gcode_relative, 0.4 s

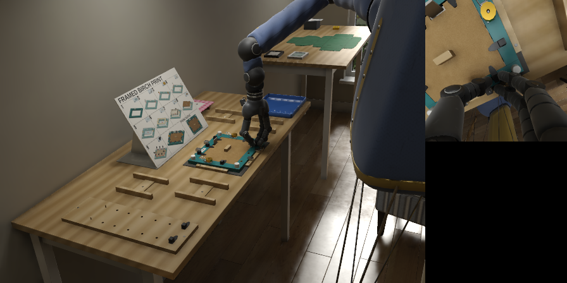R 502 -475 41, -1 0 -100, -69 -72 0, 6, tips 0 -19 176, 15 13 179, -15 6 176. Base. Camera 228 1042 773, 26 -87 -43, -96 -26 -6

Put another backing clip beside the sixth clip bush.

G91 G1 X0.4 Y0.0 Z4.5 A0.0 B0.0 C0.0 S15.9
M100 (thumb) 0.0 -1.2 -0.2
M100 (index) 0.0 9.6 -1.2
M100 (middle) 0.0 13.9 2.0
